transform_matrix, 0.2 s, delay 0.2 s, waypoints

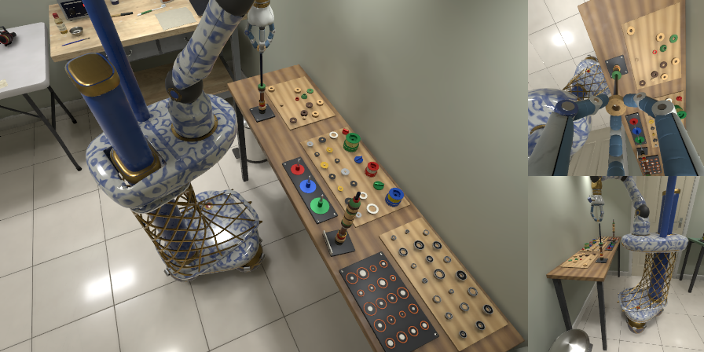R 409 62 1107, -1 1 -100, 43 -90 -1, 25, tips 0 -21 146, 18 10 146, -18 10 147. Base. Camera -251 -774 1760, 37 46 -81, 77 -63 -1
matrix: 0.901 0.435 -0.012 0.409 0.435 -0.901 0.009 0.062 -0.007 -0.013 -1.000 1.107; gripper: 0.025; thumb: 0.000 -0.021 0.146; index: 0.018 0.010 0.146; middle: -0.018 0.010 0.147
base: 0.000 0.000 0.000

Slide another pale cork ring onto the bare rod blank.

matrix: 0.901 0.433 -0.011 0.409 0.433 -0.901 0.005 0.062 -0.008 -0.009 -1.000 1.091; gripper: 0.010; thumb: 0.000 -0.010 0.142; index: 0.005 0.003 0.139; middle: -0.005 0.002 0.140
